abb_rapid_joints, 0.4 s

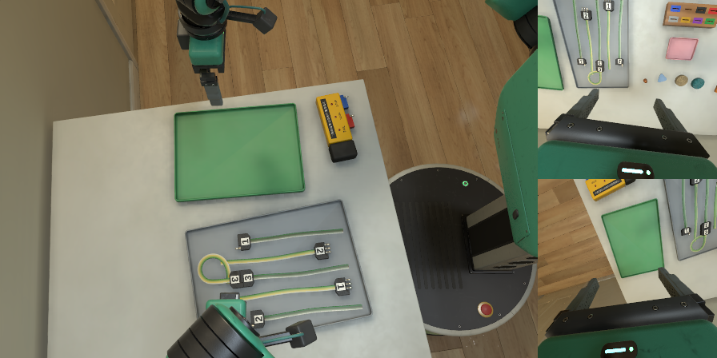R joints 111 30 -96 78 -73 98 -131, 664 -166 280, 0 0 -100, 0 100 0, 110. L joints 114 45 -100 90 106 -96 44, 628 283 271, 3 0 -100, -1 100 0, 102. Torso joints 529. Camera 561 259 926, 2 -32 -95, -100 0 -2
T_ROB_R: MoveAbsJ [110.7,29.6,-95.8,78.5,-73.3,98.0,-130.9], vmax, fine, tool0;
T_ROB_R: g_MoveTo 110.0;
T_ROB_L: MoveAbsJ [114.4,45.5,-100.0,89.6,105.7,-96.5,44.1], vmax, fine, tool0;
T_ROB_L: g_MoveTo 101.7;
Set_torso [529.2];

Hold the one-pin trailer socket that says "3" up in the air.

T_ROB_R: MoveAbsJ [110.7,29.6,-95.8,78.4,-73.3,97.9,-130.9], vmax, fine, tool0;
T_ROB_L: MoveAbsJ [111.2,46.7,-102.0,104.8,93.7,-83.7,60.0], vmax, fine, tool0;
T_ROB_L: g_MoveTo 50.2;
